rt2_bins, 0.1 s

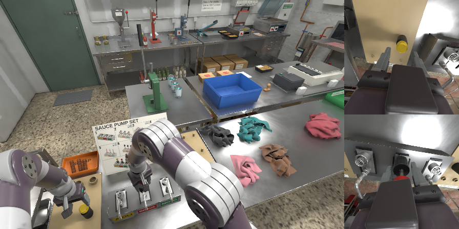R 416 9 947, 0 0 -100, 36 -93 0, 51. L 403 286 952, 1 0 -100, 2 -100 0, 58. Base. Camera 22 -21 1700, 73 -22 -65, -28 -96 0

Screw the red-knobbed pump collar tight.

0 128 128 129 128 128 128 103 128 128 128 128 128 128 97 128 128 128
